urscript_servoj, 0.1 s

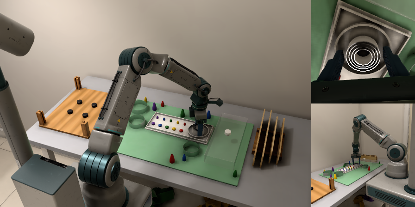R joints -5 48 -33 93 32 49 21, 592 -162 40, 0 0 -100, -88 -48 0, 64. Torso joints 529. Base. Camera -516 -505 1026, 72 36 -59, 42 -90 -4
servoj([-0.0912, 0.8325, -0.5673, 1.6280, 0.5562, 0.8484, 0.3680])
rq_move(106)
set_torso([0.529])
set_base([0.000, 0.000, 0.0000])

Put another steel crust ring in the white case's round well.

servoj([-0.0944, 0.8231, -0.5723, 1.6271, 0.5507, 0.8580, 0.3719])
set_base([0.000, 0.000, 0.0003])
